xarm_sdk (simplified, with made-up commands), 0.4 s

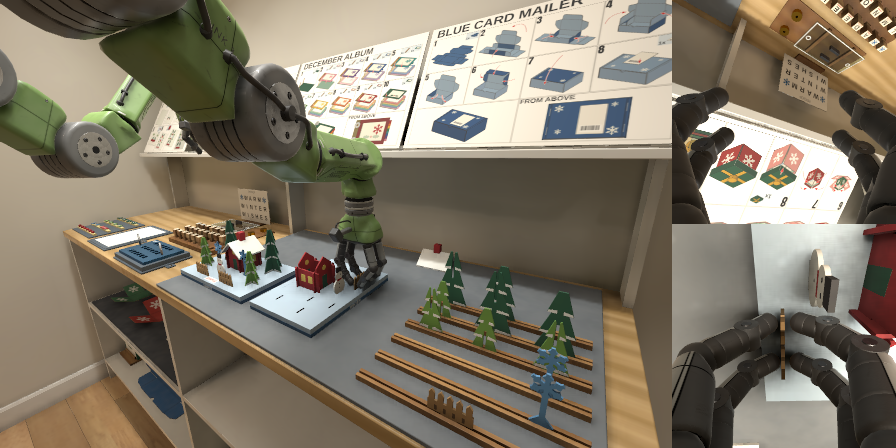R 602 -89 44, 0 1 -100, -1 100 1, 9, tips 19 -12 146, 18 13 146, -18 12 146, -18 -12 146. L 610 424 345, 59 25 -77, -52 84 -12, 85, tips 18 50 147, 18 -51 146, -18 -51 146, -18 51 146. Base. Camera 85 -446 348, 75 61 -27, 62 -78 -5
right.set_servo_cartesian([602.2, -89.1, 44.2, 179.3, 0.3, -179.5])
right.set_gripper_position(60)
right.move_thumb(18.5, -12.1, 145.9)
right.move_index(18.4, 12.8, 146.2)
right.move_middle(-18.4, 12.2, 145.8)
right.move_ring(-18.4, -11.7, 145.9)
left.set_servo_cartesian([609.9, 424.0, 344.7, -171.3, 38.8, -142.7])
left.set_gripper_position(573)
left.move_thumb(18.2, 50.3, 146.8)
left.move_index(18.4, -50.8, 146.4)
left.move_middle(-18.4, -50.8, 146.4)
left.move_ring(-18.4, 50.7, 146.4)
base.move(0.0, 0.0, 0.0)

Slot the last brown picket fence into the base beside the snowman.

right.set_servo_cartesian([601.9, -90.1, 55.6, 179.3, 0.4, -179.5])
right.set_gripper_position(86)
right.move_thumb(18.5, -14.3, 145.8)
right.move_index(18.4, 14.4, 146.9)
right.move_middle(-18.4, 13.5, 146.1)
right.move_ring(-18.4, -14.2, 146.9)
left.set_servo_cartesian([609.3, 424.1, 345.0, -171.2, 38.8, -142.7])
left.set_gripper_position(570)
left.move_thumb(18.0, 49.5, 146.5)
left.move_index(18.4, -50.7, 146.1)
left.move_middle(-18.4, -50.7, 146.1)
left.move_ring(-18.4, 50.7, 146.1)
base.move(0.0, -0.1, 0.0)
